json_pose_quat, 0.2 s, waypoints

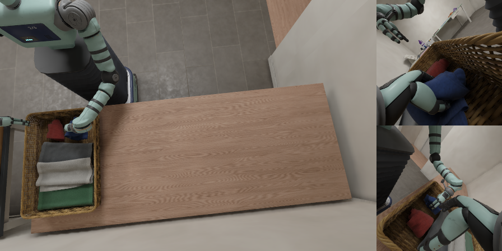R 464 -170 201, 0 4 -100, 1 100 4, 81, tips 12 -9 103, 18 86 105, 3 88 105. L 479 22 39, 0 -16 -99, 1 99 -16, 22, tips 13 -22 105, 18 -56 106, 4 -56 106. Base. Camera 742 667 1186, -20 0 -98, 8 100 -1
{"right": {"position": [0.464, -0.170, 0.201], "rotation": [0.000, 0.004, 1.000, 0.019], "gripper": 0.081, "thumb": [0.012, -0.009, 0.103], "index": [0.018, 0.086, 0.105], "middle": [0.003, 0.088, 0.105]}, "left": {"position": [0.479, 0.022, 0.039], "rotation": [0.000, -0.003, -0.997, 0.082], "gripper": 0.022, "thumb": [0.013, -0.022, 0.105], "index": [0.018, -0.056, 0.106], "middle": [0.004, -0.056, 0.106]}, "base": [0.000, 0.000, 0.000]}

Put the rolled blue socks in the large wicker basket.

{"right": {"thumb": [0.013, -0.009, 0.103], "index": [0.018, 0.088, 0.105]}, "left": {"position": [0.480, 0.028, 0.041], "rotation": [0.000, -0.003, -0.998, 0.067], "gripper": 0.029, "thumb": [0.013, -0.016, 0.104], "index": [0.017, -0.062, 0.105], "middle": [0.003, -0.062, 0.105]}}
